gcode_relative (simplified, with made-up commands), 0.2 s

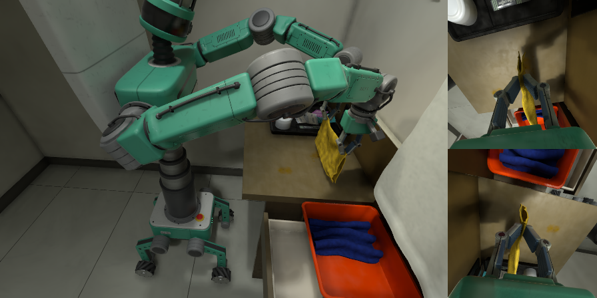R 627 -121 942, 0 0 -100, -100 0 0, 5. L 629 84 942, 0 0 -100, 100 -1 0, 5. Base. Camera 287 -686 1400, -7 76 -64, 100 8 -1

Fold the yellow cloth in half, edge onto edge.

T1 G91 G1 X-3.3 Y0.0 Z-2.5 A0.1 B-0.4 C-0.2 S0.0
T2 G91 G1 X-3.4 Y0.0 Z-2.3 A0.2 B-0.5 C0.0 S0.0
